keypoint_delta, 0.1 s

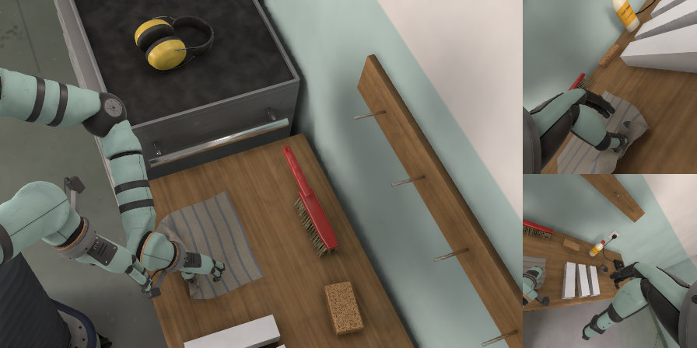R -161 1030 392, 0 100 0, 92 0 -38, 81, tips 13 -10 103, 18 89 104, 3 90 105. L -33 1397 524, 9 100 1, -99 10 -14, 42, tips 13 -11 104, 18 -65 106, 3 -66 106. Camera 2244, 6 87 50, 100 -7 0

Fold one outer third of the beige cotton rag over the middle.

R500500500 L482503498528504505534486506t500501500i500496499m500498500
